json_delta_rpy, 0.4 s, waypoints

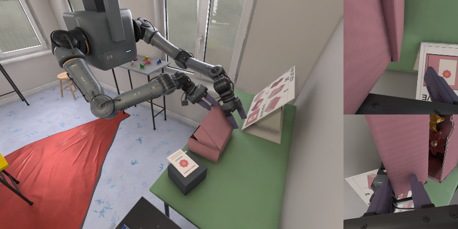R 648 71 970, 75 31 -59, -61 -2 -79, 36. L 786 133 889, 63 -7 -77, 11 99 -1, 94. Base. Camera 871 -564 1420, -47 63 -62, 81 59 -2

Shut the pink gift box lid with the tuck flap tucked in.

{"right": {"position": {"x": -7.6, "y": -0.4, "z": -20.1}, "rotation": {"roll": 0.1, "pitch": 0.1, "yaw": 0.0}}, "left": {"position": {"x": -1.0, "y": 0.0, "z": -0.9}, "rotation": {"roll": 0.2, "pitch": 0.1, "yaw": -0.2}}}
